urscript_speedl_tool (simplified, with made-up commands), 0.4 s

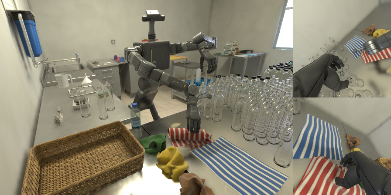R 261 525 774, 0 100 -2, -8 -2 -100, 43, tips 15 17 124, 21 75 125, 4 75 125, -12 76 122, -27 79 110. L 377 242 1014, 0 100 0, -38 0 93, 45, tips 15 -17 124, 21 -77 125, 4 -77 125, -13 -77 121, -28 -79 110. Base. Camera 604, -2 38 93, 100 4 0

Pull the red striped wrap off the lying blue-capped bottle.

right: speedl(in_tool([0.001, 0.001, 0.032, 0.01, 0.00, 0.02]), a=5)
right: rq_move(170)
right: set_thumb([0.001, 0.015, -0.002])
right: set_index([0.000, -0.005, -0.001])
right: set_middle([0.000, -0.006, -0.001])
right: set_ring([0.000, 0.000, 0.000])
right: set_little([0.000, 0.000, 0.000])
left: speedl(in_tool([-0.001, 0.001, 0.000, 0.00, 0.00, 0.00]), a=5)
left: rq_move(135)
left: set_thumb([0.000, 0.000, 0.000])
left: set_index([0.000, 0.000, 0.000])
left: set_middle([0.000, 0.000, 0.000])
left: set_ring([0.000, 0.000, 0.000])
left: set_little([0.000, 0.000, 0.000])
set_base([0.000, 0.000, 0.000])
